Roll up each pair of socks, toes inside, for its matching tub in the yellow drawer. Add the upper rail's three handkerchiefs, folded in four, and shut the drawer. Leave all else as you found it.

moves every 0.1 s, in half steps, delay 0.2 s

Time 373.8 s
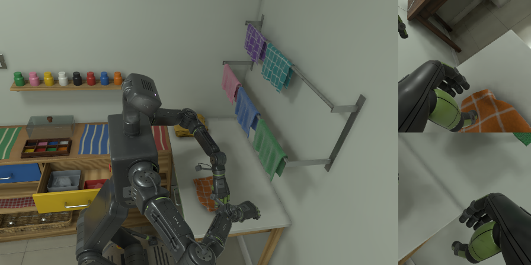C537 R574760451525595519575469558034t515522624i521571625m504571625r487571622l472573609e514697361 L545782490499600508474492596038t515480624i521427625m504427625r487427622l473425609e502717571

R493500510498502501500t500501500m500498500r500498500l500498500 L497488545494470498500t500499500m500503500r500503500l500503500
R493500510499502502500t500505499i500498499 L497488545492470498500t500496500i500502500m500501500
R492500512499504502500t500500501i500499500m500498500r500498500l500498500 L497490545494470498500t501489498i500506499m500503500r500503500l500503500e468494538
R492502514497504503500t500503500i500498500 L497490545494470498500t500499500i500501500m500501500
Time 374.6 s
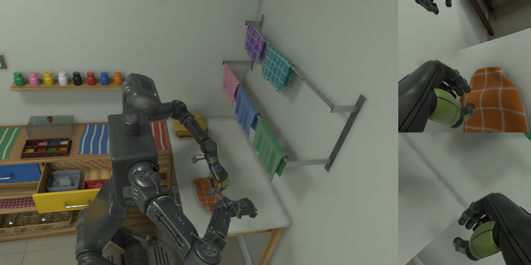C537 R571761455522596515579474555023t515529624i521566625m504567625r487567622l472570609e518698364 L544778509501600499434501575018t516467623i521436625m504433624r487433622l473431609e487716588

R487504521499506504500i500501500 L496500543499470498500
R486510525499506504500 L498498541499470496500
R483514528496506505500 L498498541499470496500t500502500i500499500
R482516534496506505500e535506537 L499498539499470498500
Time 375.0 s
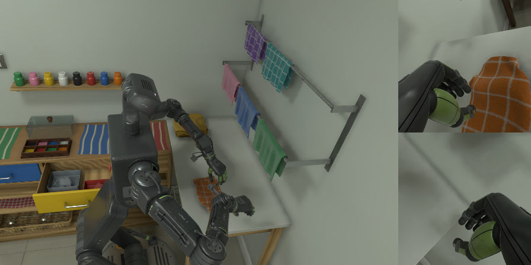C537 R569763459520597513582477552024t515527624i521567625m504566625r487567622l472569610e522699368 L545777518503600497418504558023t515472624i521434625m504433625r487433622l473431609e479718594

R480520538496506505500 L497500539499468498500
R479524542496508505500 L497500537499468496500
R476526545496510505500 L497502537501470496500
R476528547496510505500 L497502537501470498500
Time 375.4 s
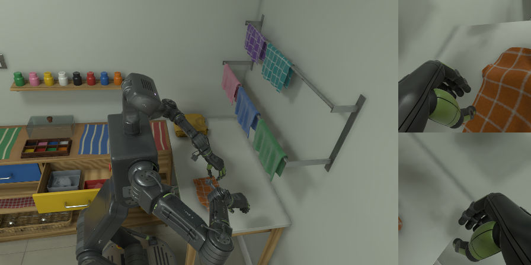C537 R565768467516598509585482549024t515527624i521567625m504566625r487567622l472569610e529701375 L545777526506600498407507537024t515473624i521434625m504433625r487433622l473431609e473721596

R475530549498508506500 L498502535499470498500
R478528548498508506500e528524560 L499502531499472498500e491504503
R479524542496508505500e525520557 L499502525501476498500
R483518530497506503500e516518544 L499500518501482498500
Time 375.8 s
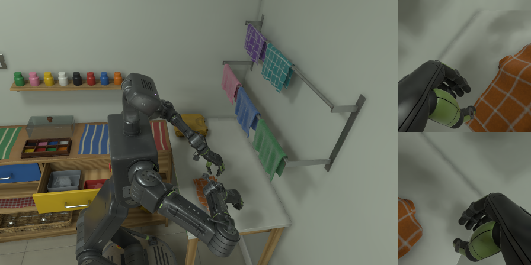C537 R560774477512599506589486543024t515527624i521567625m504566625r487567622l472569610e536707388 L545778534509600499401509515024t515473624i521434625m504433625r487433622l473431609e468724598

R486512521499504502500e508516529 L498500514501488498500
R493506510e505506518 L498500508500494500500
L498498499500498500500
hold
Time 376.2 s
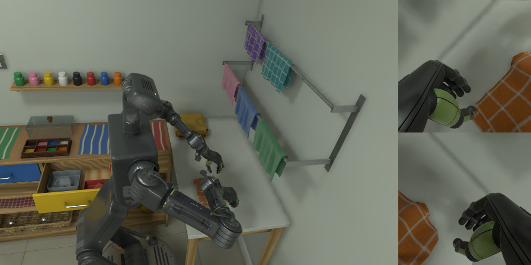C537 R557778483510599504591490539024t515527624i521567625m504566625r487567622l472569610e540711398 L545779539510599500401510502024t515473624i521434625m504433625r487433622l473431609e467724598

hold
R498498499
hold
hold
R499498498 L501498498
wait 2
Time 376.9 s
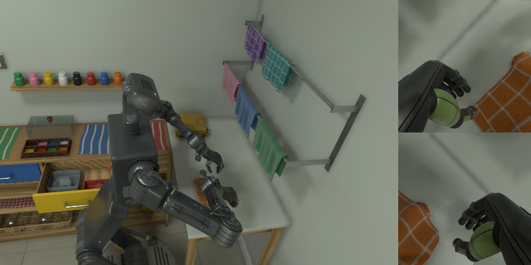C537 R557778484510599504591489539024t515527624i521567625m504566625r487567622l472569610e540711398 L545779538510599500401510502024t515473624i521434625m504433625r487433622l473431609e467724598

hold
L498506499
L499514498501500502500t500499500m500499501r500501500
L499526496501500504500t501500500m500501501
L501532496500500506500
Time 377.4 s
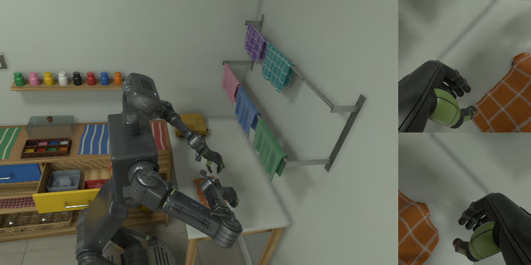C537 R557778483510599504591489539024t515527624i521567625m504566625r487567622l472569610e540711398 L545779538510599500401510502024t515473624i521434625m504433625r487433622l473431609e467725598

L503536497500500506500
L503536497500498506500t500499500i500501500l500501500
L501532496
L499528496499500504500
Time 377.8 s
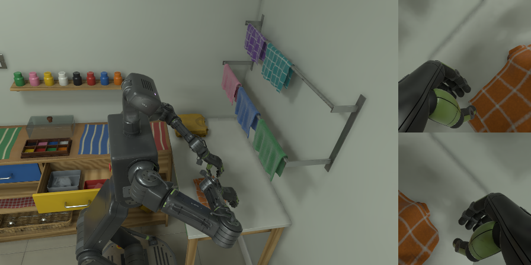C537 R557779483510599504591489539024t515527624i521567625m504566625r487567622l472569610e540711398 L546786538506600500400506502024t515472624i521434625m504434626r487434622l473431609e468727596

L499522498501500504500
L501514498
L501506498
hold
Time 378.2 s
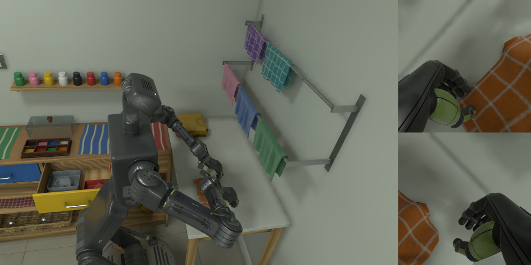C537 R557778483510599504591489539024t515527624i521567625m504566625r487567622l472569610e540711398 L546793537502600500400502501022t515471624i521435625m504434626r487434622l473432609e470730593

L498498499
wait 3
L498500499
L498502499
L498502499
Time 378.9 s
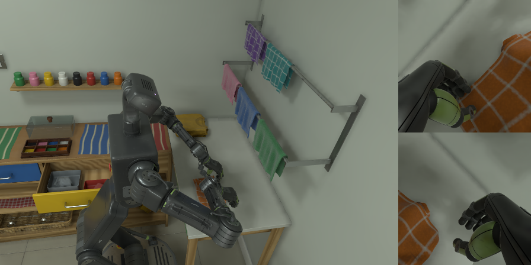C537 R557778483510599504591489539024t515527624i521567625m504566625r487567622l472569610e540711398 L546794537502600500400502501022t515471624i521435625m504434626r487434622l473432609e470731593

L498502499
hold
L498502499
hold
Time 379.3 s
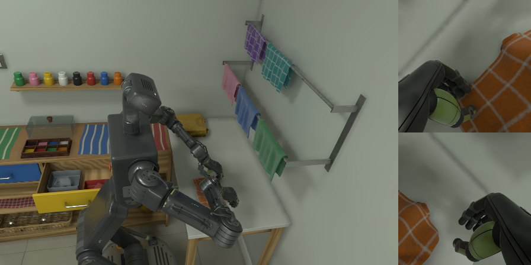C537 R557779483510599504591489539024t515527624i521567625m504566625r487567622l472569610e540711398 L546795537502600500400502501022t515471624i521435625m504434626r487434622l473432609e470731593

L498502499
hold
L498502499
hold
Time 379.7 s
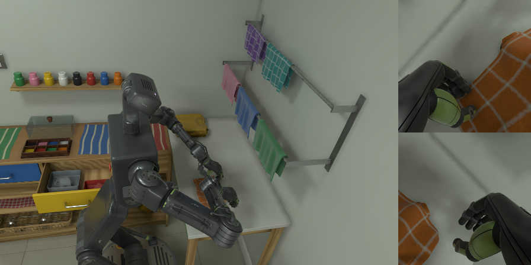C537 R557778483510599504591489539024t515527624i521567625m504566625r487567622l472569610e540711398 L546796537502600500400502501022t515471624i521435625m504434626r487434622l473432609e470731593

hold
Lm500501500
Lt500496500i500505500m500506500r500505500l500505500
hold
L498502499t500495500i500505500m500506500r500505500l500505500
Lt500495500i500505500m500506500r500505500l500505500
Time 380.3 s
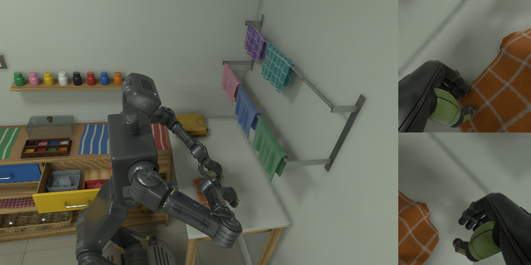C537 R557778483510599504591489539024t515527624i521567625m504566625r487567622l472569610e540711398 L547796537502600500400502501018t515470624i521437625m504438626r487436622l473435609e470732593

Lt500495500i500505500m500506500r500505500l500505500
Lt500495500i500506500m500506500r500505500l500505500
L498500501t500495500i500506500m500506500r500505500l500505500
Lt500495500i500506500m500506500r500505500l500505500
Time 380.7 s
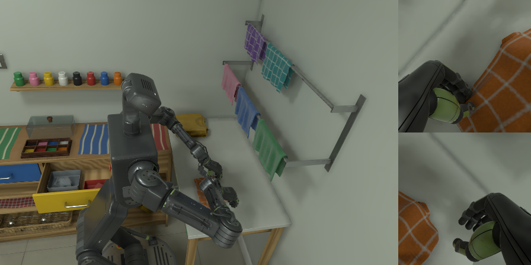C537 R557778483510599504591489539024t515527624i521567625m504566625r487567622l472569610e540711398 L547796537502600500400502501006t515465625i521443626m504444626r487443622l473441609e470732592

L496502499t500494500i500507499m500506500r500505500l500505500
L496502499t499493499i500507498m500505499r500506500l500505500
Lt499492499r500505500l500505500
Lt500488496i499508497m500504498
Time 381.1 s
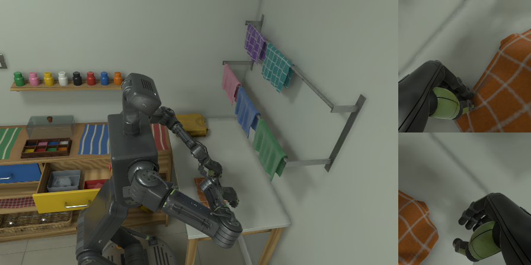C537 R557778483510599504591489539024t515527624i521567625m504566625r487567622l472569610e540711398 L547795537503600500400503501000t516462626i522448626m504450626r487449622l473447609e470731593

Lt501480493i498512496m501506497
Lt502474489i498515494m501508496
L498500501
Lt502473489
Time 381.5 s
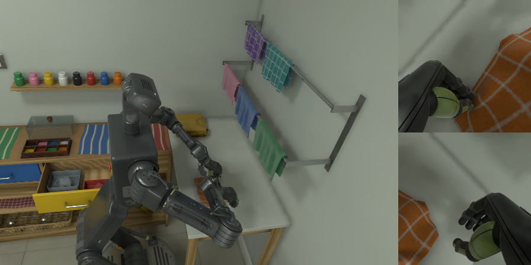C537 R557778483510599504591489539024t515527624i521567625m504566625r487567622l472569610e540711398 L547796537502600500400502501000t516461626i522449626m504451626r487453622l473451609e470732592

hold
Lt502478490
Li495509496
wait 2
L498494501
L497486503499500498500
L497476510500500494500
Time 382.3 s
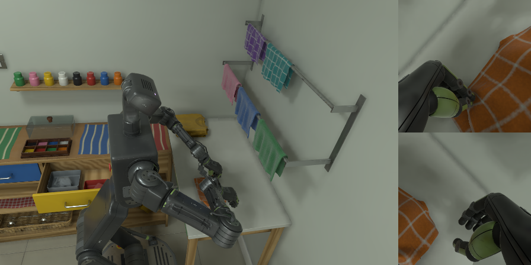C537 R557778483510599504591489539024t515527624i521567625m504566625r487567622l472569610e540711398 L547796537502600500400502501000t515457624i524453625m504451626r487453622l473451609e470731593

L496470513500500494500
L496470520500500494500
L496476526500500494500
L495480530499500496500
